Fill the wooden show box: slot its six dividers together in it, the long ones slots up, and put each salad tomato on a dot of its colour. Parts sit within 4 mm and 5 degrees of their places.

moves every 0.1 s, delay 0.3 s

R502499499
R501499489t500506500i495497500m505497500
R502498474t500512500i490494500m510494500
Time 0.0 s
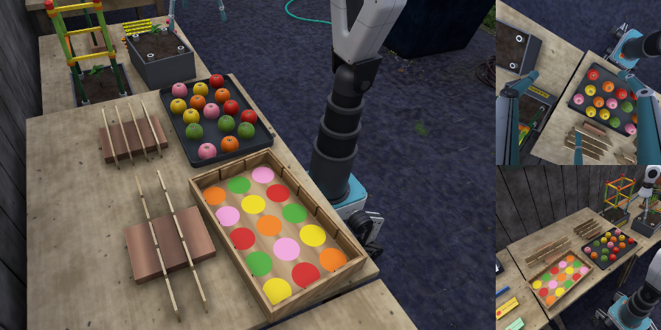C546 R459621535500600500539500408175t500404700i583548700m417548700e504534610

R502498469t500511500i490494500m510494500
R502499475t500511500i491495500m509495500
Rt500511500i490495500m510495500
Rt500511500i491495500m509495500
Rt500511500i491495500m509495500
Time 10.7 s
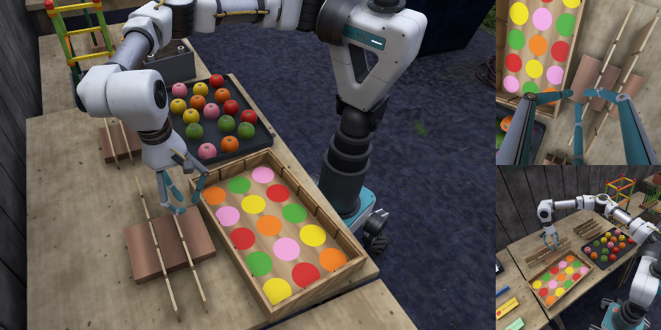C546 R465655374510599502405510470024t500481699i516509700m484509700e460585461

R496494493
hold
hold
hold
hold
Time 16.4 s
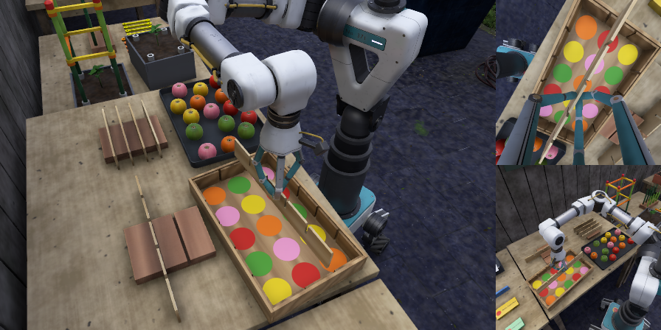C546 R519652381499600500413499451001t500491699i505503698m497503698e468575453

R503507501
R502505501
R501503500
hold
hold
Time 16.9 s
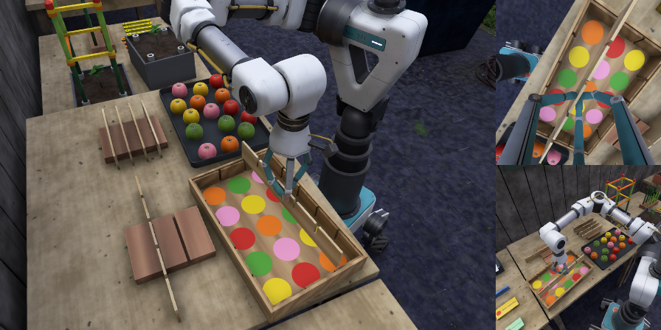C546 R522655382500600500413500450001t500491699i505503698m497503698e468577452

hold
hold
R501500501498501500500
R501502501497503499500
R501503502
R500504501
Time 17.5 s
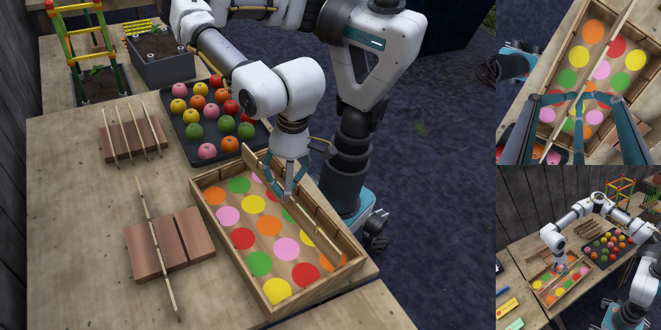C546 R522656382500600500413500450001t500491699i505503698m497503698e468577452

R500503500
R500503499
R502501500
R503501501
R504502501
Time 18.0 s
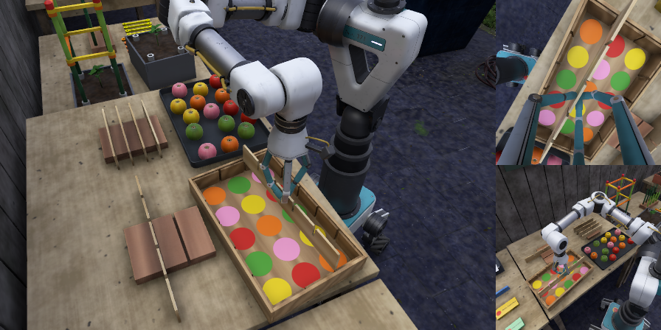C546 R522657382501600498412500453001t500491699i505503698m497503698e466578453

R502504501
R501504500
R500503499
R501502500
R503501501
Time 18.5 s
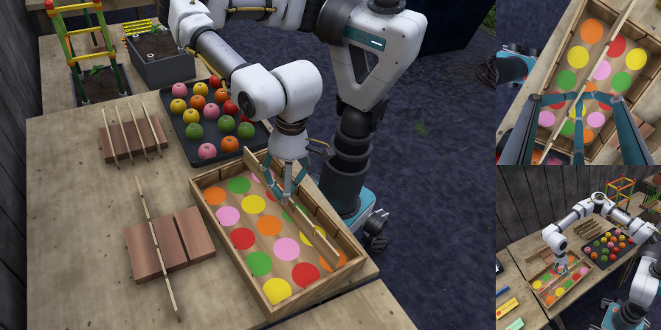C546 R522659382501600498412500453001t500491699i505503698m497503698e466579453

R503502501
R502502500
hold
hold
hold
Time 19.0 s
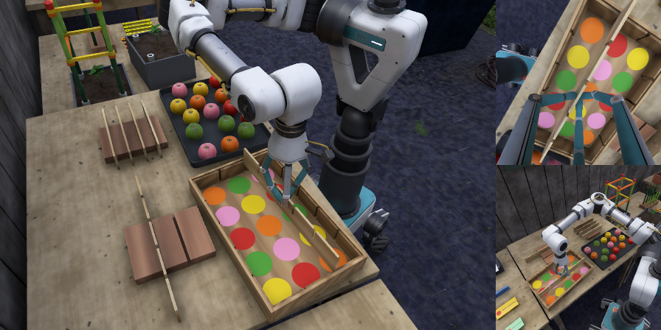C546 R522660382501600498412500453001t500491699i505503698m497503698e466579453

hold
R501499500501500500500t500521491i475485487m525484486
R501500499503500500500t500523491i474484486m527483485
R501503499i474484485m527483484
R501507499
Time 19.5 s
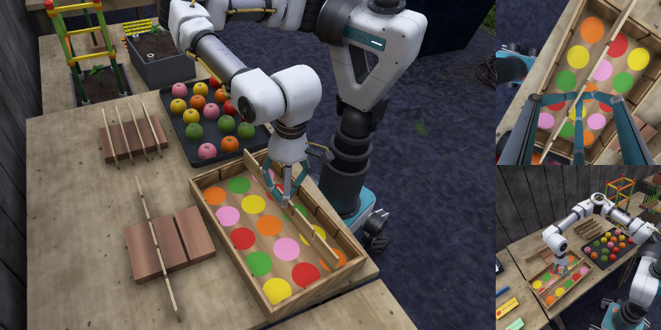C546 R522660382501600498412500453000t500491698i505503698m497503698e466580453

R501511500
R501514500500500501500t500523490
R501515500
R501515500
R501513500
